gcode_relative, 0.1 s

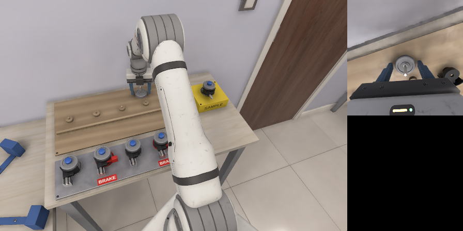R 615 -310 909, -1 0 -100, -66 -75 0, 68. Base. Camera 50 155 1594, 39 -52 -76, -74 -66 6

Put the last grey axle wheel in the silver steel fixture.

G91 G1 X-0.5 Y0.0 Z0.0 A0.0 B0.0 C0.0 S43.5
